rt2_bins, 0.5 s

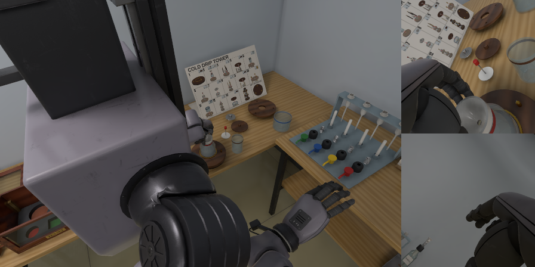R 399 -185 339, 87 -8 -49, 50 20 84, 96, tips 15 -12 123, 26 105 124, 5 106 125, -16 106 122, -40 102 103. L 353 393 130, -1 0 -100, -77 -64 0, 53, tips 15 -12 124, 24 -80 125, 5 -80 125, -12 -43 56, -28 -39 51. Base. Camera 17 -338 925, 28 67 -69, 88 -47 -10

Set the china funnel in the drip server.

0 128 128 128 128 128 128 0 128 128 128 128 128 128 128 128 128 128 128 128 128 128 128 128 128 128 128 128 128 78 128 135 128 129 122 128 128 122 128 128 130 132 128 129 131 128 128 128
